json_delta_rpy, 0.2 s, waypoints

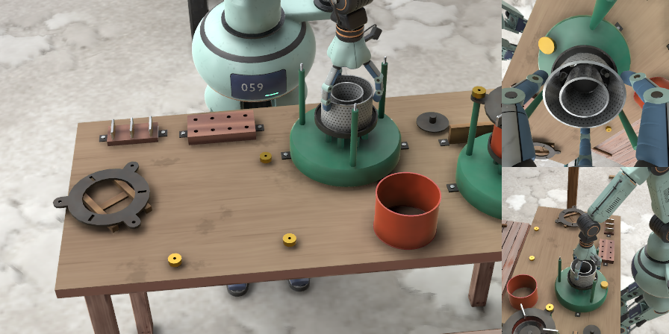R 334 184 175, 1 -1 -100, 99 16 0, 118, tips 0 -69 147, 57 32 147, -57 33 147. Base. Camera 1838 -93 1289, -75 2 -66, 8 100 -5

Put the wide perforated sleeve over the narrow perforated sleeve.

{"arm": {"position": {"x": 0.0, "y": 0.0, "z": 20.0}, "rotation": {"roll": 0.3, "pitch": 0.8, "yaw": 0.1}, "grip": 1.00, "thumb": {"thumb_x": 0.0, "thumb_y": -11.0, "thumb_z": 1.0}, "index": {"index_x": 14.0, "index_y": 9.0, "index_z": 0.0}, "middle": {"middle_x": -14.0, "middle_y": 9.0, "middle_z": 0.0}}, "base": {"forward": -0.3, "left": -0.2, "turn_left": 0.0}}
